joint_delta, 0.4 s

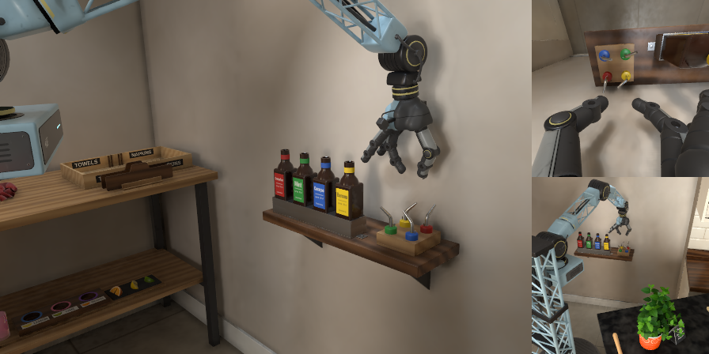R joints 0 63 9 62 -8 47 -96, 967 77 1014, 15 4 -99, -26 97 0, 40, tips 0 -33 176, 30 125 157, 0 30 178, -30 125 157. Torso joints 686. Base. Camera 282 -869 1301, 30 92 -26, 95 -32 -5

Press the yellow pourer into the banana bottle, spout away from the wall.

R484562484469509465505501t500500500i500500500m500500500r500500500 B500500500
